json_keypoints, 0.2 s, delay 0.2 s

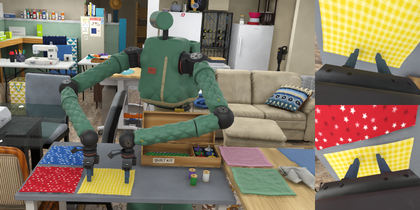R 876 -20 23, 0 0 -100, -89 -45 0, 50. L 797 151 22, 0 0 -100, -89 -45 0, 50. Base. Camera 2055 880 836, -87 -40 -28, -43 90 5
{"right": {"points": [876.6, -20.4, 142.6, 907.4, -4.3, 22.6, 845.2, -35.7, 22.6]}, "left": {"points": [797.3, 151.0, 142.3, 765.7, 135.6, 22.4, 827.9, 167.1, 22.3]}, "base": [0.0, 0.0, 0.000]}

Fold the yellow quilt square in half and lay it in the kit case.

{"right": {"points": [876.0, -20.4, 139.1, 906.8, -4.3, 19.1, 844.6, -35.7, 19.1]}, "left": {"points": [797.5, 150.6, 139.1, 766.0, 135.2, 19.1, 828.2, 166.7, 19.0]}}
